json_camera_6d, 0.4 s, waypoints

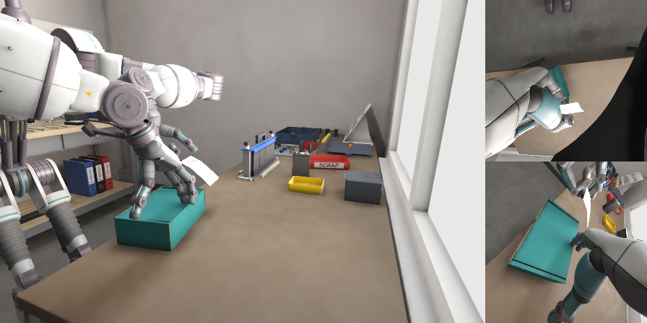R -181 108 632, 9 100 -1, 40 -3 92, 119, tips 21 -29 142, 30 148 142, 5 146 144. L -166 -20 832, 90 43 10, 44 -90 -7, 11, tips 21 -36 153, 23 -80 154, 9 -54 93. Base. Camera 364, 0 -97 -26
{"right": {"position": [-0.181, 0.108, 0.632], "rotation": [-0.911, 0.086, 0.403, 0.401, -0.031, 0.915], "gripper": 0.119, "thumb": [0.021, -0.029, 0.142], "index": [0.030, 0.148, 0.142], "middle": [0.005, 0.146, 0.144]}, "left": {"position": [-0.166, -0.020, 0.832], "rotation": [-0.054, -0.107, 0.993, 0.438, -0.896, -0.073], "gripper": 0.011, "thumb": [0.021, -0.036, 0.153], "index": [0.023, -0.080, 0.154], "middle": [0.009, -0.054, 0.093]}, "base": [0.000, 0.000, 0.000]}

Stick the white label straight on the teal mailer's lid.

{"right": {"position": [-0.182, 0.114, 0.629], "rotation": [-0.912, 0.087, 0.402, 0.404, 0.006, 0.915], "gripper": 0.119, "thumb": [0.021, -0.029, 0.142], "index": [0.030, 0.134, 0.148], "middle": [0.005, 0.146, 0.144]}, "left": {"position": [-0.136, -0.037, 0.856], "rotation": [-0.055, -0.109, 0.993, 0.438, -0.896, -0.074], "gripper": 0.011, "thumb": [0.021, -0.036, 0.153], "index": [0.022, -0.081, 0.155], "middle": [0.009, -0.054, 0.092]}, "base": [0.000, 0.000, 0.000]}
